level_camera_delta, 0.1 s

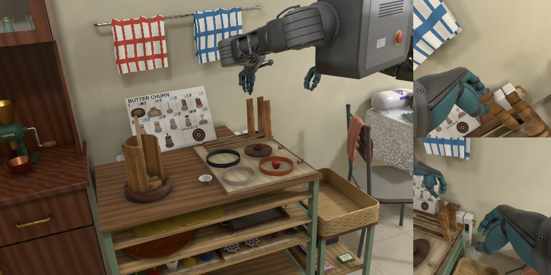R 455 478 1684, -40 91 -12, -29 0 96, 24, tips 15 28 124, 24 66 125, 6 66 126, -10 41 66. L 169 491 1749, -3 100 8, 31 8 -95, 23, tips 15 -27 124, 24 -66 126, 7 -66 125, -10 -40 66. Base. Camera 749, -3 38 92, 100 8 0

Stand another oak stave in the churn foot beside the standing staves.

R500500500500500500501i500500500r500500500 L500506500500500500501t500500500m500500500r500499500 B500500500
